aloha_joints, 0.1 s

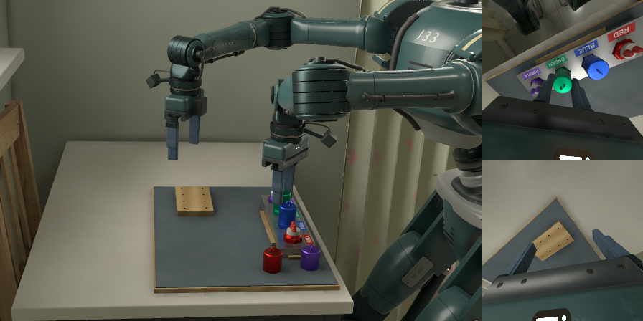R joints 85 36 -90 81 -93 87 -110, 537 -196 118, 0 0 -100, -43 -90 0, 110. L joints 90 9 -106 105 -95 75 58, 346 -30 71, 0 0 -100, 62 79 0, 33. Torso joints 352. Base. Camera 625 1305 622, -13 -93 -33, -99 12 5
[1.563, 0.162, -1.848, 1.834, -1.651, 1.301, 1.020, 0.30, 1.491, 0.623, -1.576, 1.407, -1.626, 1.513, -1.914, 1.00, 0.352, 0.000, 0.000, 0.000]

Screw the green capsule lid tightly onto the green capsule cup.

[1.570, 0.160, -1.857, 1.835, -1.649, 1.290, 0.518, 0.14, 1.491, 0.623, -1.576, 1.407, -1.626, 1.513, -1.914, 1.00, 0.352, 0.000, 0.000, 0.000]
